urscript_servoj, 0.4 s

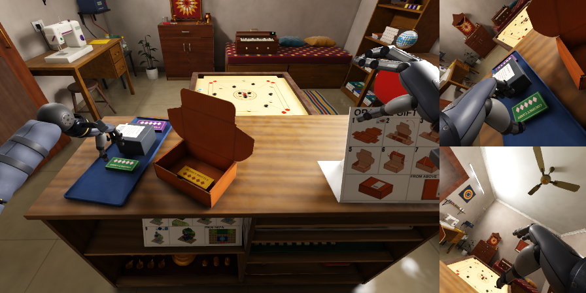R joints 16 52 17 130 59 -42 13, 524 -291 382, 82 33 -47, 44 18 88, 96, tips 15 -12 123, 21 104 125, 4 107 125, -13 107 122, -28 104 102. L joints 55 48 -39 76 60 -68 4, 664 374 95, 0 -1 -100, -98 18 0, 70, tips 15 -4 124, 21 -90 126, 4 -90 125, -13 -90 122, -27 -88 109. Torso joints 614. Base. Head 0 40. Camera 135 1 555, 77 0 -64, 0 -100 0
servoj([0.2866, 0.9099, 0.2965, 2.2753, 1.0288, -0.7262, 0.2237]) # right
rq_move(0) # right
set_thumb([0.015, -0.012, 0.123]) # right
set_index([0.021, 0.104, 0.125]) # right
set_middle([0.004, 0.107, 0.125]) # right
set_ring([-0.013, 0.107, 0.122]) # right
set_little([-0.028, 0.104, 0.102]) # right
servoj([0.9599, 0.8429, -0.6789, 1.3317, 1.0417, -1.1942, 0.0680]) # left
rq_move(69) # left
set_thumb([0.015, -0.004, 0.124]) # left
set_index([0.021, -0.090, 0.126]) # left
set_middle([0.004, -0.090, 0.125]) # left
set_ring([-0.013, -0.090, 0.122]) # left
set_little([-0.027, -0.088, 0.109]) # left
set_torso([0.614])
set_base([0.000, 0.000, 0.0000])
set_head([0.0011, 0.6982])

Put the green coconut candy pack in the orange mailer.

servoj([0.2886, 0.9096, 0.2943, 2.2747, 1.0273, -0.7266, 0.2243]) # right
set_index([0.021, 0.106, 0.125]) # right
servoj([0.9225, 0.8342, -0.6824, 1.3213, 1.0309, -1.1509, 0.0590]) # left
rq_move(68) # left
set_index([0.021, -0.089, 0.126]) # left
set_middle([0.004, -0.089, 0.125]) # left
set_little([-0.028, -0.091, 0.109]) # left
set_base([0.000, 0.000, 0.0004])
